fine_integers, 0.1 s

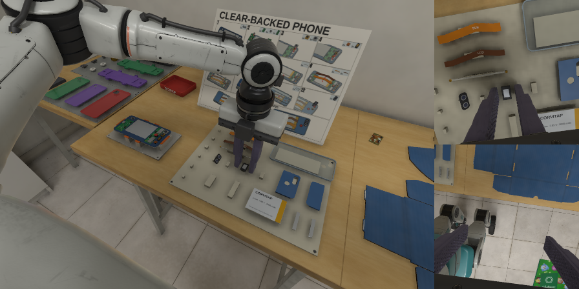R 279 -304 1199, 0 0 -100, 0 -100 0, 128. L 465 131 876, 0 0 -100, -2 -100 0, 27. Base. Head 28 46. Camera 141 38 1286, 61 33 -72, 47 -88 0
27919,-30441,119920,31413,-5,7,12800,46537,13073,87586,31388,-254,33,2736,0,0,0,4887,8009

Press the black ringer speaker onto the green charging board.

27918,-30438,119919,31412,-4,5,12800,46519,13104,87580,31386,-251,41,36,12,0,-4,4881,8006
